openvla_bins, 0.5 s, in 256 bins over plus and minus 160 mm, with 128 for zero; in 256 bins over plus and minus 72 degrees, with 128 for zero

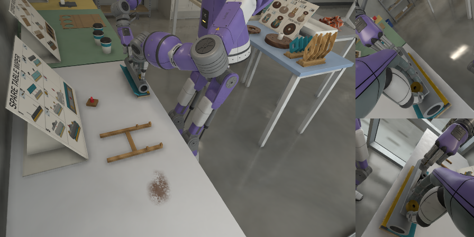R -239 -310 1150, -11 74 67, 39 65 -65, 18, tips 14 31 124, 24 65 125, 6 63 124, -10 42 57. L -162 -194 1032, -12 75 65, 25 66 -71, 18, tips 16 -31 124, 23 -63 125, 6 -64 124, -10 -42 56. Base. Camera 1428, 11 -74 -66

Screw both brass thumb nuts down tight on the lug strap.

129 128 128 120 183 177 8 128 128 128 128 128 128 128 128 128 128 128 128 127 127 128 120 183 177 9 128 128 128 128 128 128 128 128 128 128 128 128 128 128 128
